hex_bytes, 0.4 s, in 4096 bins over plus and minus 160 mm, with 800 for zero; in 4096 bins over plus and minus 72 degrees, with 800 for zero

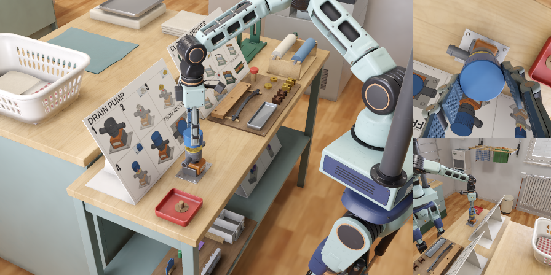R -43 896 1219, 0 100 0, 18 0 -98, 58. Camera 1051, 0 60 80, 100 0 0

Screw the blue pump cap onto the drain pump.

7F97FB85A8048067FEA50
